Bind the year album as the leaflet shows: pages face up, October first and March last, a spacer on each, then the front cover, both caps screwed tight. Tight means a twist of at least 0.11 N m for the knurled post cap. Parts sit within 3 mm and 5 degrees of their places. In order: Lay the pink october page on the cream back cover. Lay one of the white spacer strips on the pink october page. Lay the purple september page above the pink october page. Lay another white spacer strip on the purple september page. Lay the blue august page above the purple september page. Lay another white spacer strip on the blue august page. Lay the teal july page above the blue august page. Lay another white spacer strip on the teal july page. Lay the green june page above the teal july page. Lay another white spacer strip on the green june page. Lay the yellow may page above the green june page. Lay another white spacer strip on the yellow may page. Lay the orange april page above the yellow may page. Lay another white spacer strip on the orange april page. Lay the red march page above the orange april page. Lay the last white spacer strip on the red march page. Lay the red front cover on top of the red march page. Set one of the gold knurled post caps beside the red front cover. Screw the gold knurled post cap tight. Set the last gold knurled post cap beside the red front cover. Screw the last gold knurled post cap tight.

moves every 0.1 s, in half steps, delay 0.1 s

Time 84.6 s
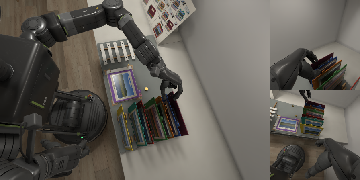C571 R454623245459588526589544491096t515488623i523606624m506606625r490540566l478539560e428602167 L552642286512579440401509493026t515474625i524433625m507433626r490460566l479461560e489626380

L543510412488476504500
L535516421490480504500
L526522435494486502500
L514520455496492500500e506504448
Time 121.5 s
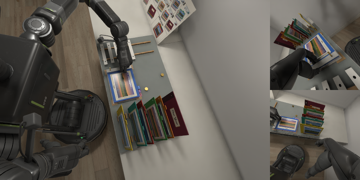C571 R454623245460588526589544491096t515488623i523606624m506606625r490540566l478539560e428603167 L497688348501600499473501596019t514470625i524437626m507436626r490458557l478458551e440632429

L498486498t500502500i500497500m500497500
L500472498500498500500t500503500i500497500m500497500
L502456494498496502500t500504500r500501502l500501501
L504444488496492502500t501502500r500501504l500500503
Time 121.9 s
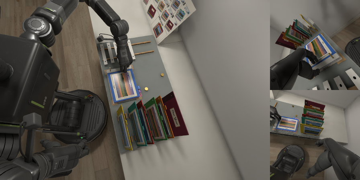C571 R454623245460588526589544491096t515488623i523606624m506606625r490540566l478539560e428603167 L497683348500600499472501596025t514472625i524433626m507433626r490458557l478458551e440631429

L505438478492486504500l500501504e508486498
L509440470490480506500r500503504e514484495
L514448459486474507500m500501500r500502504l501502504
L516458451484470509500
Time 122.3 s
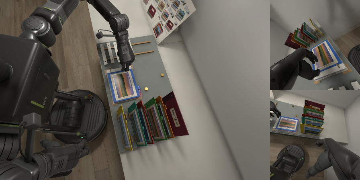C571 R454623245460588526589544491096t515488623i523606624m506606625r490540566l478539560e428602167 L499671341497600492459507591026t515473625i524433626m507432626r490461563l478460556e443628428

L516462449484466509500r500500502l501501503
L516462449484466509500r500499502
L516462447482466507500
L516464449482466509500l500500501
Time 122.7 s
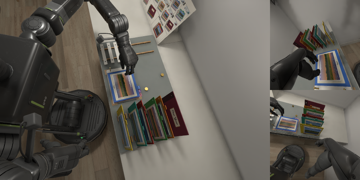C571 R454623245460588526589544491096t515488623i523606624m506606625r490540566l478539560e428603167 L502664330495598480438513578026t515473625i524433626m507433626r490460565l479461559e449628425

L516462449482466509500
L516462449484466509500
L516464449484466509500
L516464449482464509500e539488475
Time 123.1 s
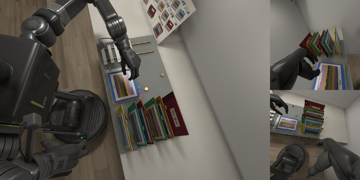C571 R454623245460588526589544491096t515488623i523606624m506606625r490540566l478539560e428602167 L505656320495594467421516559026t515473625i524433626m507433626r490460566l479461560e456627421

L514462449482466509500e539482473
L514462449484466509500e545488466
L514462449484466509500e547490462
L514464447482464509500e548490458
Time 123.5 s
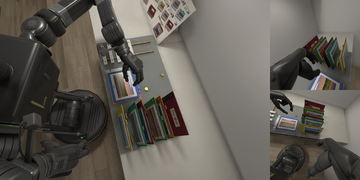C571 R454623245460588526589544491096t515488623i523606624m506606625r490540566l478539560e428603167 L509649309498590456408516536026t515473625i524433626m507433626r490460566l479461560e465624414

L516466443482466507500e550486452
L516472439484466507500
L519478429484466509500
L521482417482466509500
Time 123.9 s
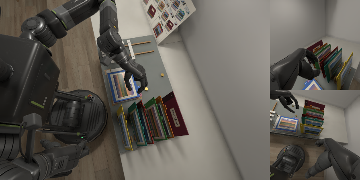C571 R454623245460588526589544491096t515488623i523606624m506606625r490540566l478539560e428603167 L513643296506584446402514511026t515473625i524433626m507433626r490460566l479461560e476622402

L524492407482466509500
L526498401484466509500e562500384
L526504397486470507500e551498380
L524508399486472507500e540500380
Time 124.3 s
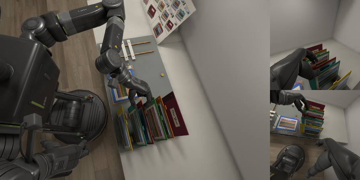C571 R454623245459588526589544491096t515488623i523606624m506606625r490540566l478539560e428603167 L519642275514578439401508487026t515473625i524433626m507433626r490460566l479461560e489621379

L519516413488476504500
L511520432492482502500
L506522452494490502500
L503516472
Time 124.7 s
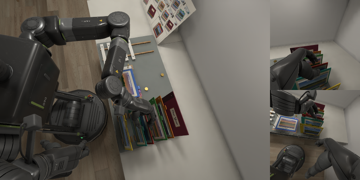C571 R454623245459588526589544491096t515488623i523606624m506606625r490540566l478539560e428602167 L522646259519575437403503474026t515473625i524433626m507433626r490460566l479461560e493624362

L500510490
L498502498
hold
hold
hold
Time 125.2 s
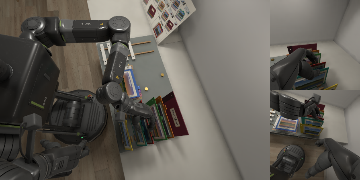C571 R454623245460588526589544491096t515488623i523606624m506606625r490540566l478539560e428602167 L522648258519575436403503474026t515473625i524433626m507433626r490460566l479461560e493625360

hold
hold
L498498504
L498498506
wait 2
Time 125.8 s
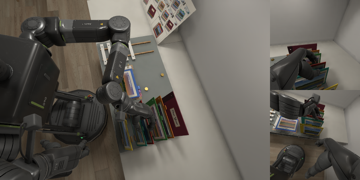C571 R454623245459588526589544491096t515488623i523606624m506606625r490540566l478539560e428602167 L522648258519575436403503474026t515473625i524433626m507433626r490460566l479461560e493625360

hold
L498502502t500494500i500506500m500506500
L498506502
L496512502t500498500i500501500m500502500
L494516502t501494498i499503499m499503498r500500499l500500499
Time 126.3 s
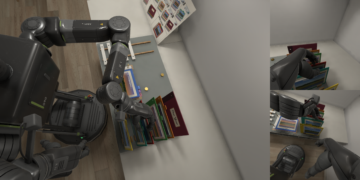C571 R454623245459588526589544491096t515488623i523606624m506606625r490540566l478539560e428602167 L522649258519575436403503474016t515468625i524438626m507438626r490460566l479461560e493626360

L494518502t500499500i500502500m500501500r500500501l501500500e500506500
L494518502i500502500m500501500r500500501e500504500
L494514502498500502500
L494510504498500504500
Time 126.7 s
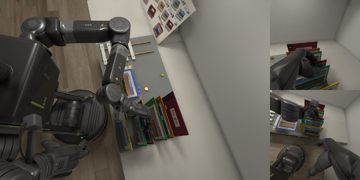C571 R454623245459588526589544491096t515488623i523606624m506606625r490540566l478539560e428602167 L521653258519575436403503474013t515467624i524439625m506439625r490460566l479461560e493628361

L494504504498500506500
L494502504498500506500
L494500504498500508500
L494500504498500508500
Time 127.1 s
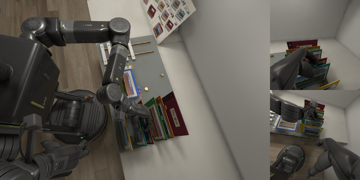C571 R454623245459588526589544491096t515488623i523606624m506606625r490540566l478539560e428602167 L521654259516574435403499474013t515467625i524439625m506439625r490460566l479461560e493629361

L494500504496500510500
L494500506496500510500
L494500506496500508500
L494500506498500508500
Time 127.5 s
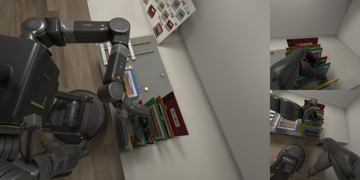C571 R454623245459588526589544491096t515488623i523606624m506606625r490540566l478539560e428602167 L519655259511574434404491474013t515467625i524439625m506439625r490460566l479461560e493630363

L494500504498500506500
L496498504498500504500
L496498502
hold
